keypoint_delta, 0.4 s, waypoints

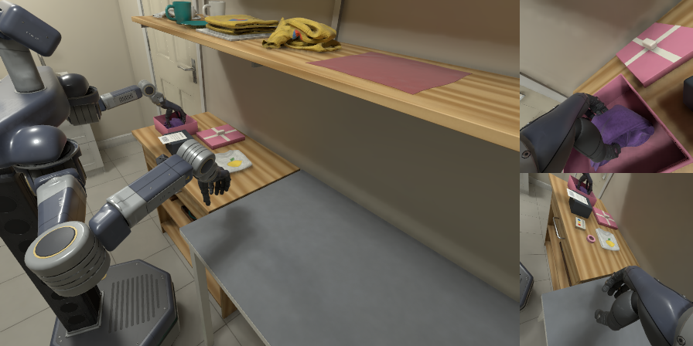R -131 547 661, 0 100 0, 16 0 99, 35, tips 15 21 125, 21 72 125, 4 72 125, -13 72 122, -28 74 109. L -426 649 1386, 0 100 0, -78 0 -63, 60, tips 15 -9 124, 21 -85 125, 4 -84 125, -12 -85 122, -26 -84 111. Base. Camera 1495, 2 57 82, 100 -4 0

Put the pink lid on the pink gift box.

R500500500499500496501500504t500500500i500500500m500501500l500500499 L505419499502500498498500502t500500500i500500500m500500500r500500500l499497499 B500500500
